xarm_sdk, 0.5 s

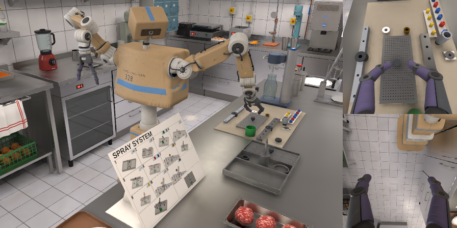R 287 -192 289, 0 0 -100, 0 100 0, 126, tips 0 -74 146, 0 74 147. L -284 567 92, -62 1 -78, 1 100 0, 35, tips 0 26 146, 0 -26 147. Base. Camera 1331 1062 774, -76 -51 -40, -56 83 1
right.set_servo_cartesian([287.3, -192.2, 289.4, -180.0, -0.1, 179.9])
right.set_gripper_position(850)
right.move_thumb(0.0, -74.4, 146.1)
right.move_index(0.0, 73.6, 146.7)
left.set_servo_cartesian([-284.4, 567.3, 91.8, 179.7, -38.4, 179.4])
left.set_gripper_position(237)
left.move_thumb(0.0, 25.8, 146.3)
left.move_index(0.0, -25.9, 146.6)
base.move(0.0, 0.0, 0.0)

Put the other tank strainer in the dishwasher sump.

right.set_servo_cartesian([287.4, -192.0, 289.4, -180.0, -0.1, 179.9])
left.set_servo_cartesian([-294.7, 559.9, 92.4, 180.2, -40.3, 178.7])
left.set_gripper_position(236)
left.move_thumb(0.0, 25.9, 145.8)
left.move_index(0.0, -26.1, 146.5)
base.move(0.1, 0.0, 0.0)
